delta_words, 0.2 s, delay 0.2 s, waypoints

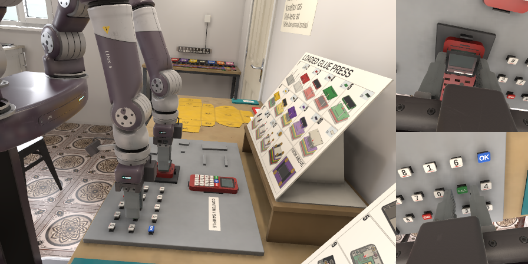R -114 389 474, 0 100 0, -3 0 -100, 24. L -70 376 666, 1 100 0, -3 0 -100, 45. Base. Camera 1274, 3 39 92, 100 -7 0

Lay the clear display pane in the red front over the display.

R right 0 tipaway 0 L left 2 down 8 tipaway 0 close 3 B500500500
